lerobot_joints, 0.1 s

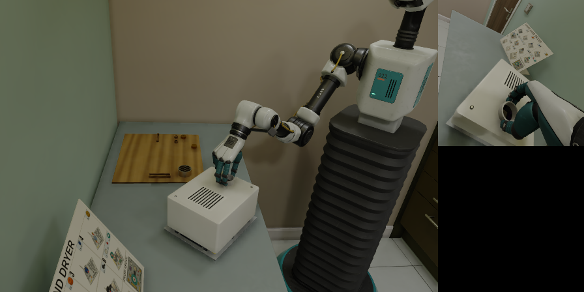R joints 32 8 90 10 -82 -3, 599 -276 149, 5 0 -100, 100 6 5, 37, tips 16 18 124, 24 70 126, 6 70 126, -11 43 56, -22 42 51. Torso joints 433. Base. Camera 1351 229 761, -71 -52 -48, -62 78 8
{"j1.pos": 32.4, "j2.pos": 8.2, "j3.pos": 90.2, "j4.pos": 10.3, "j5.pos": -82.3, "j6.pos": -2.8, "grip.pos": 38, "thumb_x.pos": 15.6, "thumb_y.pos": 18.3, "thumb_z.pos": 124.2, "index_x.pos": 24.1, "index_y.pos": 69.8, "index_z.pos": 125.5, "middle_x.pos": 6.4, "middle_y.pos": 70.5, "middle_z.pos": 125.6, "ring_x.pos": -10.5, "ring_y.pos": 43.1, "ring_z.pos": 56.2, "little_x.pos": -22.0, "little_y.pos": 41.8, "little_z.pos": 51.3, "t1.pos": 433.4, "forward.pos": 0.0, "left.pos": 0.0, "turn_left.pos": 0.0}

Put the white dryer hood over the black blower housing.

{"j1.pos": 31.5, "j2.pos": 8.3, "j3.pos": 90.4, "j4.pos": 10.4, "j5.pos": -81.2, "j6.pos": -2.8, "grip.pos": 23, "thumb_x.pos": 21.0, "thumb_y.pos": 62.4, "thumb_z.pos": 107.1, "index_x.pos": 20.9, "index_y.pos": 46.0, "index_z.pos": 117.3, "middle_x.pos": 5.5, "middle_y.pos": 46.3, "middle_z.pos": 114.0, "ring_x.pos": -10.8, "ring_y.pos": 43.4, "ring_z.pos": 56.0, "little_x.pos": -21.3, "little_y.pos": 40.9, "little_z.pos": 51.1, "t1.pos": 433.5, "forward.pos": 0.0, "left.pos": 0.0, "turn_left.pos": 0.0}
